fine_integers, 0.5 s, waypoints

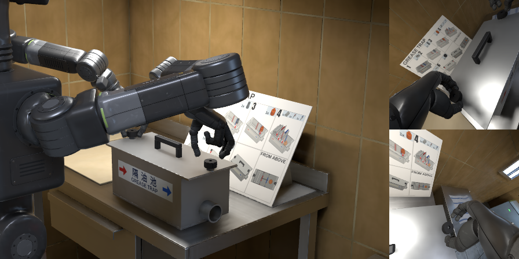R 449 -193 200, -1 1 -100, 72 -70 -1, 45, tips 15 17 124, 24 77 125, 6 77 125, -10 40 66, -21 39 60. L 454 144 171, 0 1 -100, -86 50 1, 27, tips 18 -26 124, 24 -69 126, 5 -67 125, -10 -43 56, -22 -42 51. Base. Camera -600 -1310 723, 64 71 -29, 75 -66 1
44921,-19287,20001,-28870,-12150,81,4508,1500,1665,12415,2378,7671,12513,627,7677,12530,-957,4033,6585,-2100,3934,5962,45444,14356,17125,-15662,27233,95,2672,1824,-2642,12434,2446,-6909,12573,527,-6719,12515,-1045,-4291,5578,-2195,-4211,5093,0,0,0

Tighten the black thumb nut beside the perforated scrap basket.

42403,-20075,24195,-27955,-14137,83,5231,1501,1264,12413,2380,8117,12512,630,8134,12533,-960,4038,6601,-2105,3947,5943,44984,14444,21425,-15862,27124,104,4274,1544,-2031,12443,2438,-7397,12577,625,-7434,12524,-1045,-4092,5979,-2202,-4112,5307,-2,5,1
